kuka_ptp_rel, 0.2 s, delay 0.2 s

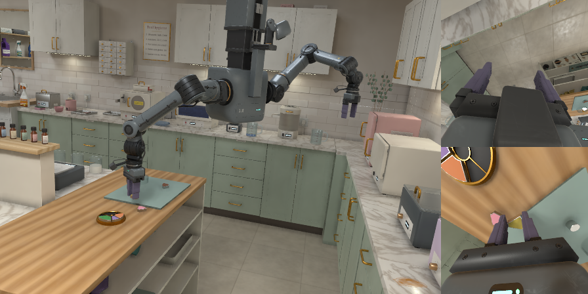R joints 104 53 117 105 52 -1 28, 29 -650 938, 0 0 -100, -100 7 0, 32. L joints -7 134 5 107 -70 40 120, 400 473 1279, 0 0 -100, 0 -100 0, 94. Torso joints 609. Base. Camera 1268 -1430 1506, -67 70 -23, 71 70 8

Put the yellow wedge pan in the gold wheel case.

R: PTP_REL {A1 3.82, A2 2.08, A3 -0.06, A4 -4.81, A5 -3.14, A6 4.53, A7 18.37}
R: GRIP(1.1)
